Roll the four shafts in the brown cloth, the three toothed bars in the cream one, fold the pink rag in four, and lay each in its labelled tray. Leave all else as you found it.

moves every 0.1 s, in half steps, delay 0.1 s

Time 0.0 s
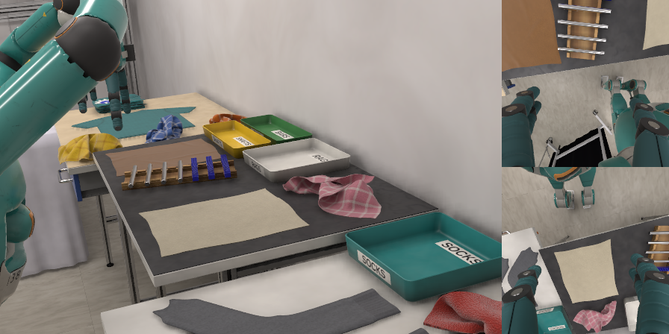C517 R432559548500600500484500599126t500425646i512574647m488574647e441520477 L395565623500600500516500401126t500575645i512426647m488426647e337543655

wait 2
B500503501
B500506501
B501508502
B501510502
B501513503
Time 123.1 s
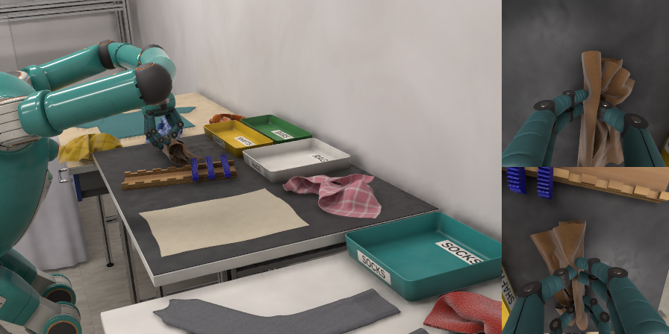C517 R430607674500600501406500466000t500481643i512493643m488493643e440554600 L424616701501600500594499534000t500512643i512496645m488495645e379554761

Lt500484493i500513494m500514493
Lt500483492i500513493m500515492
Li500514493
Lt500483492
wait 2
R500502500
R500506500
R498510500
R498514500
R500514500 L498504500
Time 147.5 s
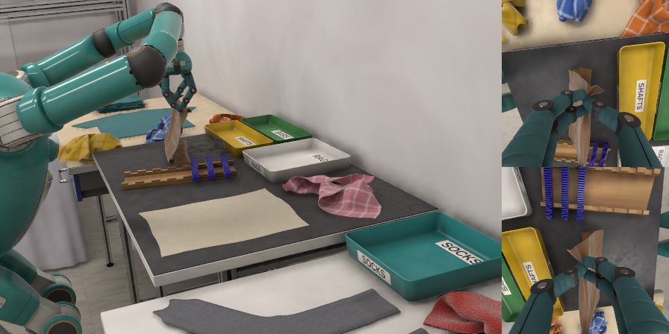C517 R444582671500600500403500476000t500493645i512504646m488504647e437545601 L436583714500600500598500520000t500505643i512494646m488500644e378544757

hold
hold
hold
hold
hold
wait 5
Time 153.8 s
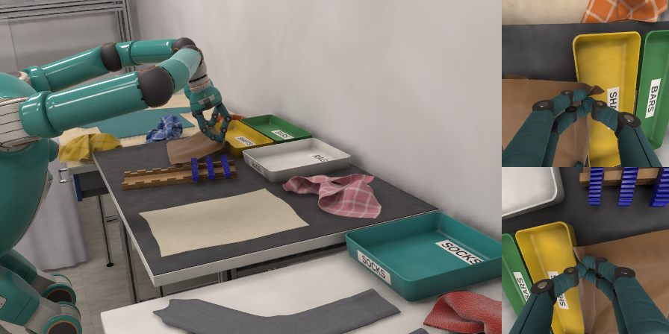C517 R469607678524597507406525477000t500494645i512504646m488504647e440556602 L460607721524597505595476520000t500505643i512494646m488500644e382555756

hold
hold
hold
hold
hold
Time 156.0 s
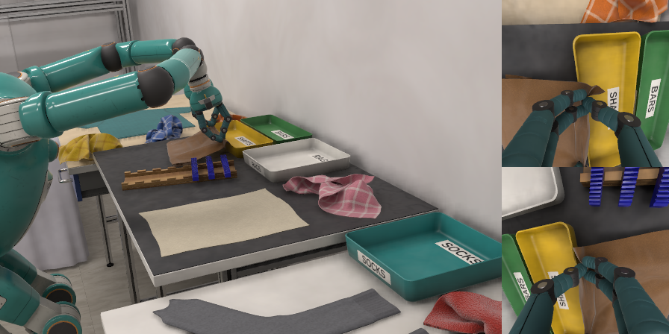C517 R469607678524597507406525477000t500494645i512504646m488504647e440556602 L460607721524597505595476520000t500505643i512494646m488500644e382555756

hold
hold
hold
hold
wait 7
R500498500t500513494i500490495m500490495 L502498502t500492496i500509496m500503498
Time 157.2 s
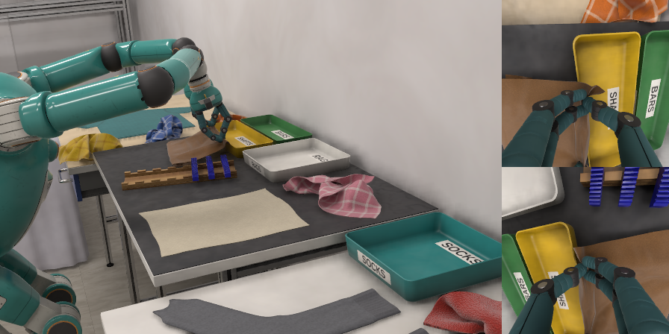C517 R469607678524597507406525477000t500494645i512504646m488504647e440556602 L460607721524597505595476520000t500505643i512494646m488500644e382555756

Rt500502497i500501498m500500498 Lt500502500i500500499m500493501
R502498500t500488500i500514500m500513500 Lt500514501i500488500m500482502
Rt500482501i500519501m500518501 L500498500t500519502i500484500m500481502
Rt500483502i500517501m500518501 Lt500516502i500485501m500483502
Ri500509500m500510500 Li500492501
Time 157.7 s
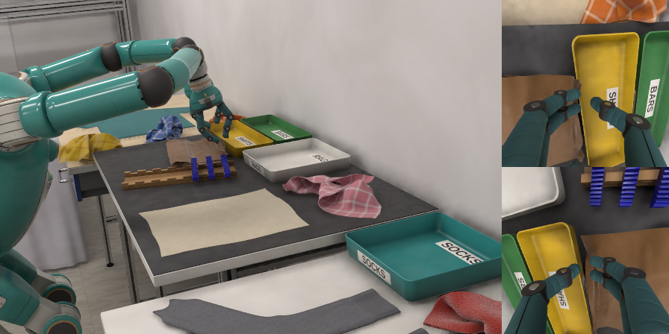C517 R469607678524597507406525477019t500481645i512517647m488517647e440556602 L460607721524597505595476520019t500519645i512482646m488484646e383555756

Rt500497500m500504500
Ri500501500
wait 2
R494490501 L495490497
R488482501 L491482494
R482478500 L484480491
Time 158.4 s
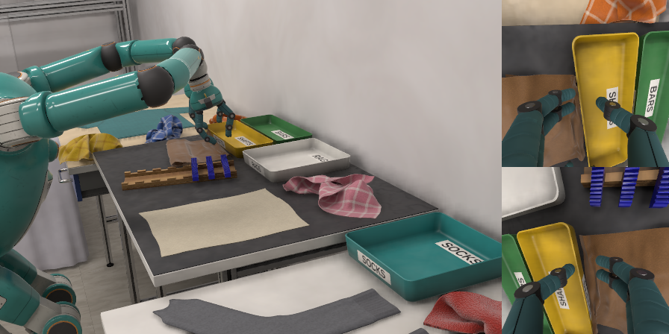C517 R469606678524597507406525477030t500476646i512523646m488523647e440556602 L460606721524597505595476520030t500524645i512477647m488477646e382555756

R477484499498500500500 L479486486
R472492502 L476492483
R466498505500502500500 L473500479500502498500
R462502506500504500500 L470504476
R460502506 L468506472
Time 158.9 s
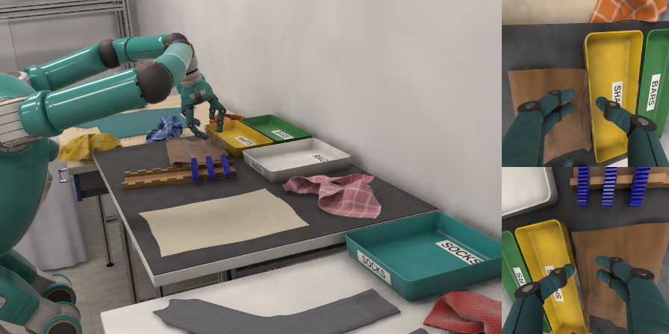C517 R462603678524597506406525478030t500476646i512523646m488523647e440554602 L455603717525597505595475520030t500524645i512477647m488477646e381553758

R462504504500502500500 L470508472502500500500
R464506504500502500500 L472510475
R470508502500502500500e499494504 L475512479500502498500
R473512499500502500500 L478514484
R477520499 L481522488
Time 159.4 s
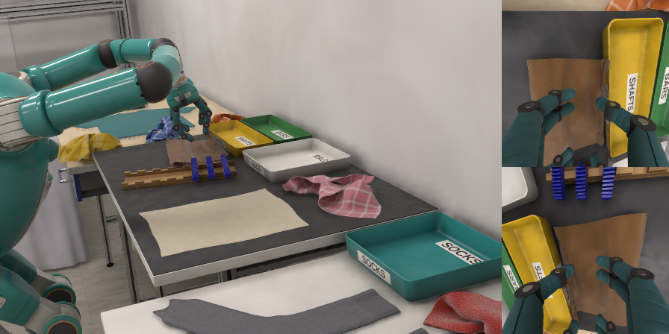C517 R452605679525597505405525480030t500476646i512523646m488523647e439553603 L447605710526596505595474519030t500524645i512477647m488477646e379553760

R483530497 L483530489
R489526498 L490528492
R493518497 L493520495
R498510498
hold
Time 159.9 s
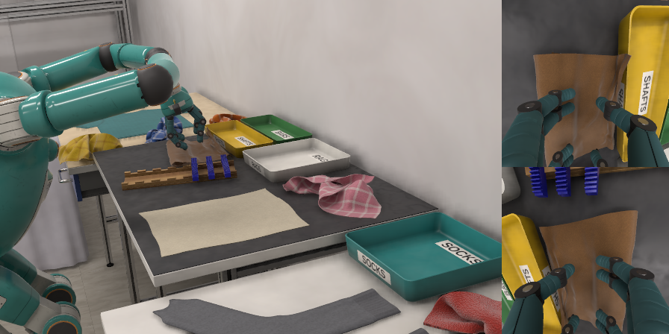C517 R448610679525597505405525481030t500476646i512523646m488523647e440556602 L443611707526596505595473519030t500524645i512477647m488477646e379556761

hold
hold
R500500500 L500502500
R500502500
R500504500 L500504500
R500504500
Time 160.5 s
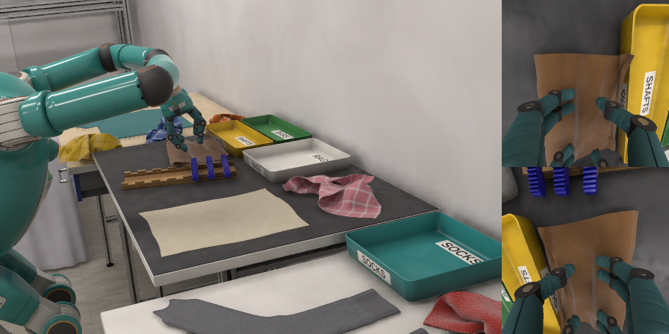C517 R448611679525597505405525481030t500476646i512523646m488523647e440556602 L443612707526596505595473519030t500524645i512477647m488477646e379556761

R500504500 L500504500
L500504500
R498502500 L500504500
R498504500 L500504500
R500504500
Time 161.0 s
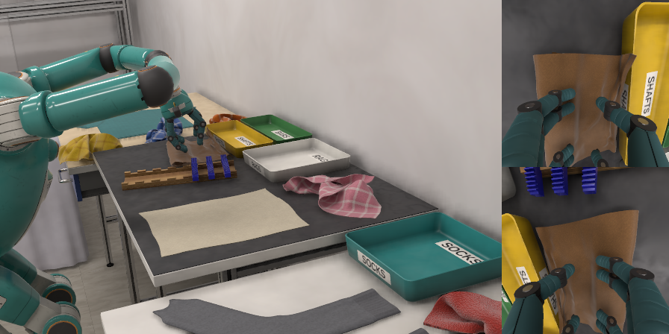C517 R448612679525597505405525481030t500476646i512523646m488523647e440556602 L443613707526596505595473518030t500524645i512477647m488477646e379557761

L500504500
R500502500
R500504500 L500504500
R500504500
hold
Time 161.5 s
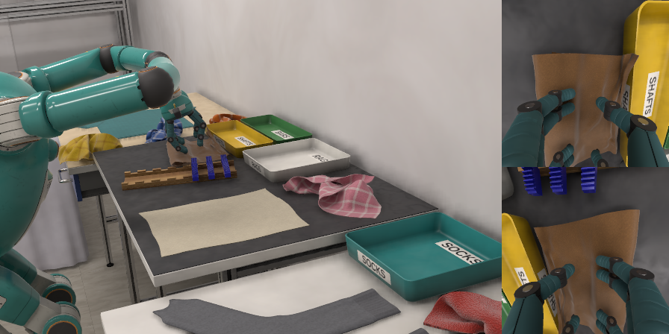C517 R448613679525597505405525481030t500476646i512523646m488523647e440557602 L443614707526596505595473518030t500524645i512477647m488477646e379557761

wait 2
R500502500 L500502500
hold
R500504500 L500504500
hold
R500504500 L500504500
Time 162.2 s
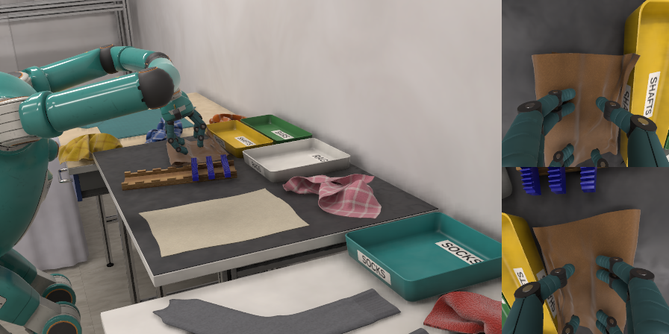C517 R448613679525597505405525481030t500476646i512523646m488523647e440557602 L443614707526596505595473518029t500524645i512478647m488477646e379557761

R500504500 Li500499500
hold
Li500498500
hold
Rm500501500 Lm500499501
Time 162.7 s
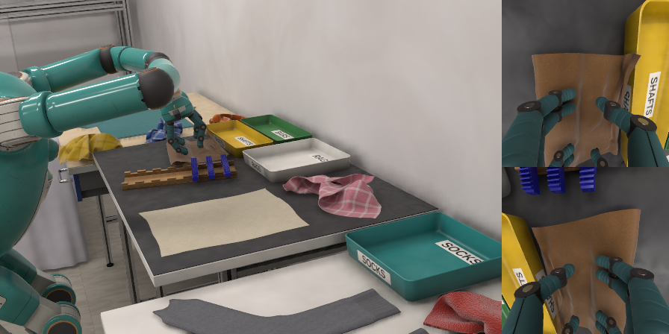C517 R448614679525597505405525481029t500476646i512523646m488522647e440557602 L443614707526596505595473518029t500524645i512478646m488478646e379558761

R500502500 Li500497501
R496502499 L496502499m500498501
R491502498 L491504498
R489502498 L489504498
R487502499i500502501m500502501 L487504499m500497501
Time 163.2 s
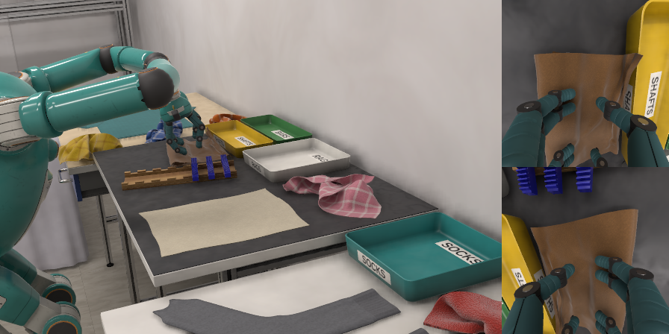C517 R447614678525597505405525481028t500476646i512522646m488522646e440557602 L442614707526596505595473518029t500524645i512478646m488478646e379557761

R487504499m500503501 L487504499i500497501
R489504496 L487504499
R489502496i500503501 L487504499
R489502498m500504501 L487504499m500496501
R489502498i500504501 L489502498
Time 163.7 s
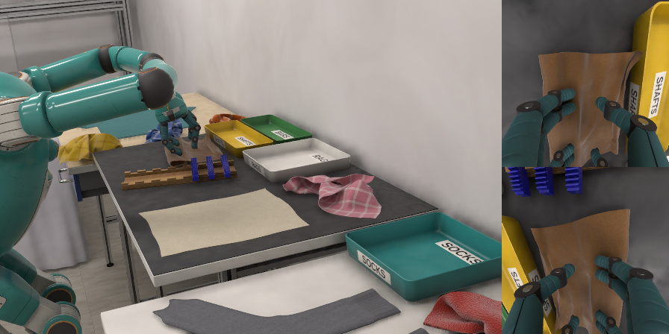C517 R444614678525597505405525481029t500476646i512522646m488522646e440557602 L439614706526596505595473518030t500524645i512477647m488478647e378557763

R489502498 L489504498
R487502497 L487504499
R487504497 L487504499
R489504498 L487504499
R489504498 L487504499m500496501
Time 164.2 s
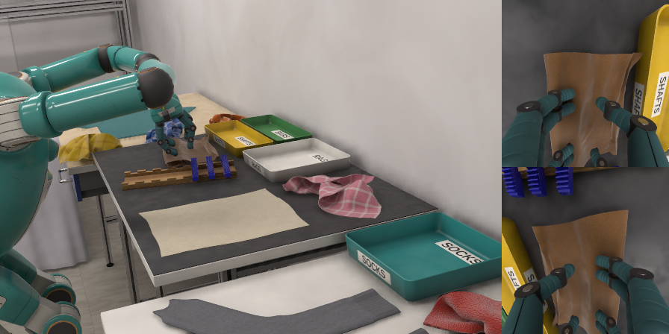C517 R441614677525597505405526481029t500476646i512522646m488523646e440557602 L436614705526596505595473519030t500524645i512477646m488477647e377557764

R489504496 L489504498
R489502496 L490504500i500498501
Ri500503501m500503501
R498502500 L496504501
hold
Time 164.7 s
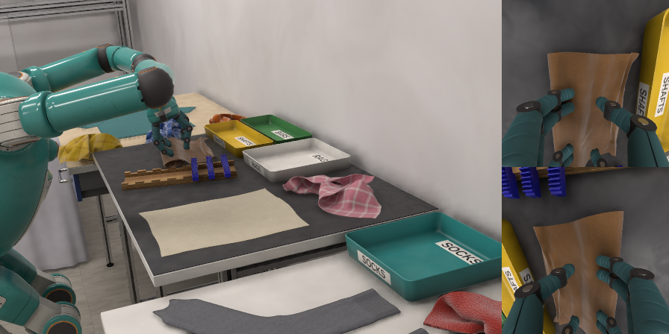C517 R439614677525597505405525481030t500476646i512524647m488524647e440557602 L434614705526596505595473518031t500524645i512476647m488476647e377557764

Rm500502501
Li500499500
hold
R496504499 L496502499m500498500
R489504498 L492502500
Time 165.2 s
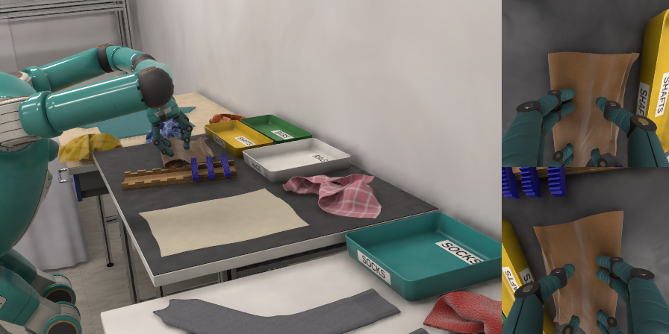C517 R438613677525597505405525481031t500476646i512524647m488524647e440557602 L433614705526596505595474519031t500524645i512476647m488476647e376557764

R487502497i500502501m500501501 L487502499
R487502497 L487504499i500499501
R487504497 L487504499i500499501
R487504497 L487504499
R487502499m500503500 L487504499
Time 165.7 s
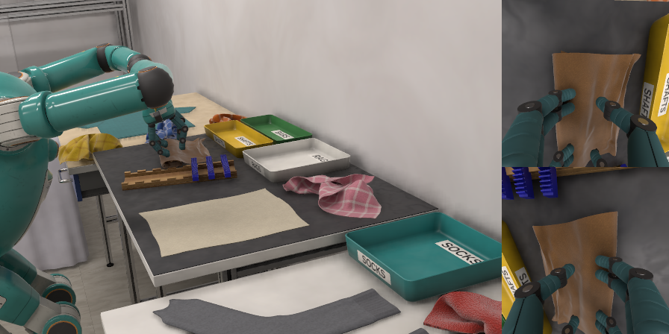C517 R435613676525597505405525481029t500476646i512522647m488522647e440557602 L430614704526596505595473519029t500524645i512478647m488477646e376557765

R489502498m500504500 L487504499
R489502498 L487504499m500498501
R487502497i500502500 L487502499
R487502497 L487502499i500497500
R487502497 L485502497m500497501
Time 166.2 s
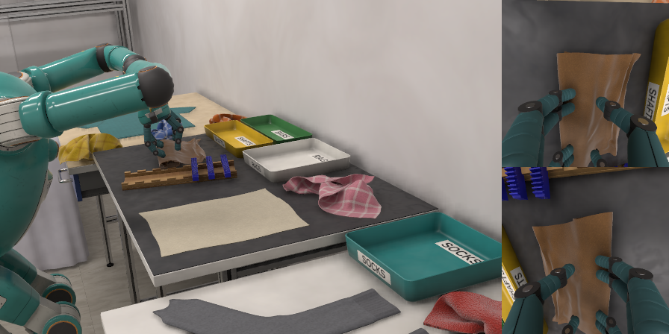C517 R432613675525597505405525481029t500476646i512522647m488523646e440557602 L427614704526596505595473519029t500524645i512478647m488477646e375557766

R487502497i500504501 L485504497
R487504499 L487504499
R487504499m500503501 L487504499m500496502
R489502498 L487504499i500496501
R494502499i500505501
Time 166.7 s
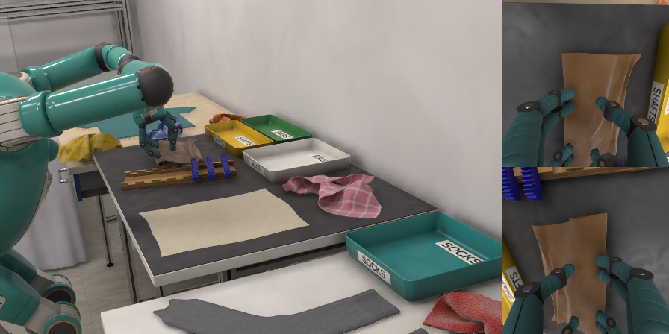C517 R429613675525597505405525481030t500476646i512522646m488524647e440556603 L424614703526596505595473518030t500524645i512477646m488477647e374556767

Rm500501501 Li500499501m500498501
Rm500498500 Li500502500m500501499
Ri500502500 Lm500502498
Ri500501500 Lm500502499
hold
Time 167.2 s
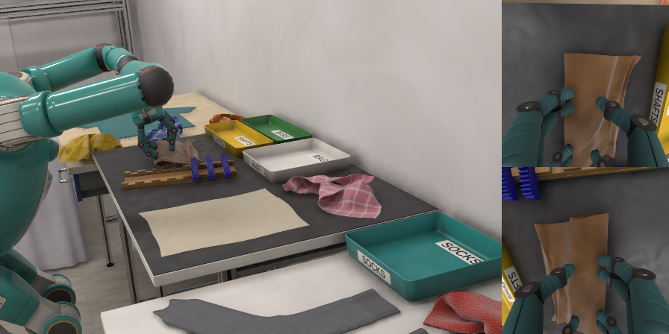C517 R428614675525597505405525481032t500476646i512526647m488524647e440556603 L423614703526596505595474519031t500524645i512476647m488476647e374556767

Ri500499500m500499499
hold
Ri500499500
Ri500499500
Rt500499500m500501500 Lt500501500i500500499m500499500
R500496498t500490500i500509500m500510500 L500498500500500502500t500509500i500491500m500491500
R500490498500500502500t500482500i500520500m500518501 L500492500501500504500t500517500i500483500m500483500
R499484496499502506500t500483500i500521500m500518501 L498488502499498504500t500518500i500482500m500482500
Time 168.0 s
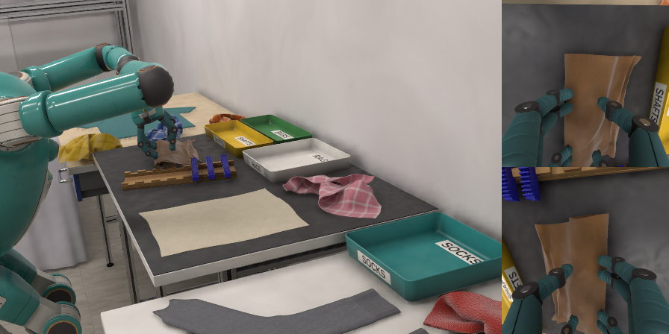C517 R428613675525597505405525481041t500470646i512529647m488528646e440556603 L423614703525597505595474518040t500529645i512472647m488472647e374556767

R501482494500502508500i500511500m500512500 L498484502499498506500t500512500
R502486491498500509500 L501484504500500508500
R504490489498500509500 L501486506498500509500
R505494483498500509500 L500490510498500511500
R504494479498500509500 L499492515498500511500
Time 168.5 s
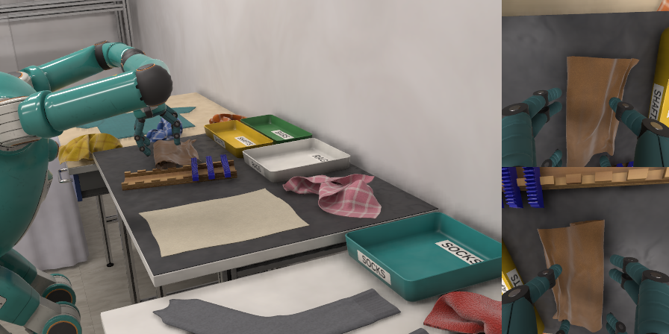C517 R428609672518598503403518481069t500456646i512544647m488543647e440555600 L423610704518598504596481520070t500544646i512457647m488457647e374555766

R505496476498500511500 L499494516498500511500
R505496474498500511500 L498496519498500511500
R505498474498500509500 L498496519499500513500
R505498474498500509500 L499496516499500513500
R507500476498500509500 L499500515498500511500
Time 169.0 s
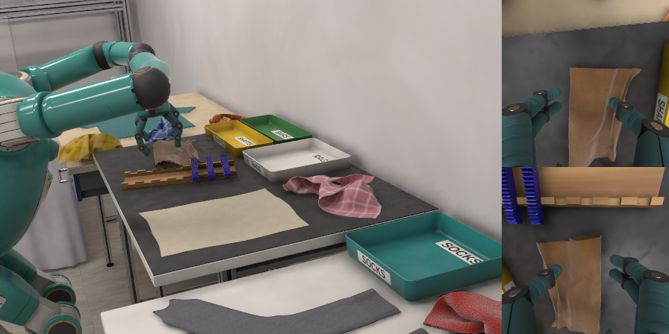C517 R429608666509600502402509481070t500456646i512544647m488543647e439556593 L422609709508600502598492520070t500544646i512457647m488457647e373555768

R506502480498500509500 L499504513498500509500
R505508483498500509500 L498510511498500509500
R505514485498500511500 L498514511500500508500
R505516487 L498514509499500506500
R502514491499500504500 L499512504
